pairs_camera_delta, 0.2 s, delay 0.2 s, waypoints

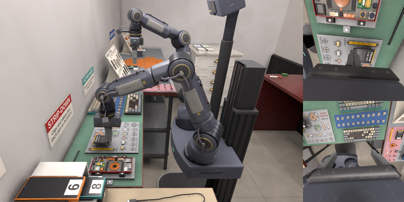R -92 -240 1119, -3 90 44, -4 -44 90, 110. L -190 168 891, -3 90 44, -100 -1 -4, 0. Base. Camera 604, 3 -90 -44

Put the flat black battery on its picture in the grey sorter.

R: position x=+0 y=+0 z=+0 | L: position x=-10 y=+7 z=+21 rotation rx=+0.0 ry=+0.4 rz=+0.6 | base forward=+0 left=+0 turn_left=+0.0
